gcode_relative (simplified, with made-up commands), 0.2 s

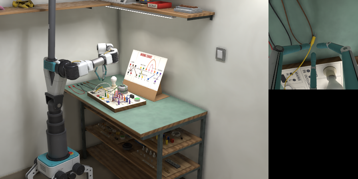R 584 104 904, -4 -3 -100, 61 -79 0, 22, tips 0 -17 199, 15 9 199, -15 9 199. Base. Camera -1406 -2328 1935, 66 67 -34, 71 -70 0

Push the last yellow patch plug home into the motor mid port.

G91 G1 X-0.1 Y0.5 Z-1.1 A0.0 B0.0 C0.0 S22.2
